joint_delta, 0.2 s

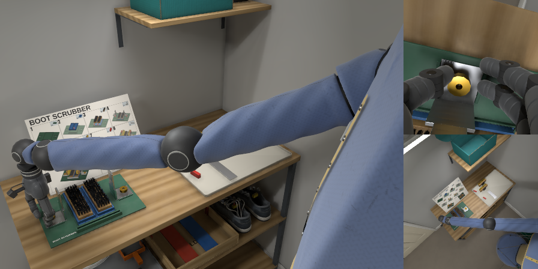R joints 55 -17 -11 26 10 -82 21, 1024 99 39, 2 0 -100, 98 -18 2, 30, tips 0 -33 178, 15 20 178, -15 19 177. Torso joints 926. Base. Camera 83 538 901, 48 -71 -52, -83 -56 1

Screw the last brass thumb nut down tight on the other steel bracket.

R491502487517467493537502t500505498i500506500m500507501 B500500500
